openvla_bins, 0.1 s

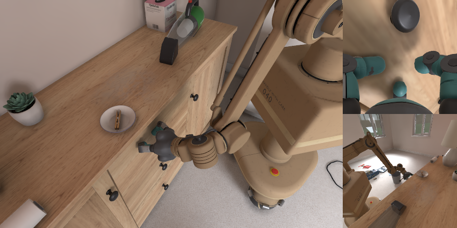R -69 97 714, -71 -2 70, -25 94 -23, 47, tips 0 -33 109, 29 17 110, -30 17 109. Camera 726, -1 -66 -75

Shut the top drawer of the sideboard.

127 127 128 128 128 128 108 128 128 128 128 128 128 129 127 128
